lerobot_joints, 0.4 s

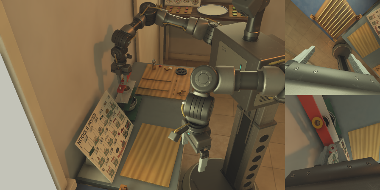R joints 108 39 -120 85 -72 16 84, 575 -368 277, -1 0 -100, -77 63 0, 27. L joints -40 141 45 95 -78 36 134, 517 392 471, 0 0 -100, 0 -100 0, 110. Torso joints 834. Base. Camera 831 888 1168, -22 -76 -61, -95 31 -4
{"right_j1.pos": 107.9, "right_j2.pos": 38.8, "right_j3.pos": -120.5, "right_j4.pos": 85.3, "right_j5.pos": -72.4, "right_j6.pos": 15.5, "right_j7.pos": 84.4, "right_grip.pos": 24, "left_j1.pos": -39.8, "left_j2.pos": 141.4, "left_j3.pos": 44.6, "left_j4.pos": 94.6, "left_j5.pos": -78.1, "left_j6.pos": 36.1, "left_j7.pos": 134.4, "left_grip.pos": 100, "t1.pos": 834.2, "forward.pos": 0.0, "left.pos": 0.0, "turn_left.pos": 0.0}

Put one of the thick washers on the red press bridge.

{"right_j1.pos": 106.5, "right_j2.pos": 35.7, "right_j3.pos": -120.5, "right_j4.pos": 80.0, "right_j5.pos": -71.9, "right_j6.pos": 16.6, "right_j7.pos": 82.6, "right_grip.pos": 0, "left_j1.pos": -39.8, "left_j2.pos": 141.4, "left_j3.pos": 44.6, "left_j4.pos": 94.6, "left_j5.pos": -78.1, "left_j6.pos": 36.1, "left_j7.pos": 134.3, "left_grip.pos": 100, "t1.pos": 834.2, "forward.pos": 0.0, "left.pos": 0.0, "turn_left.pos": 0.0}
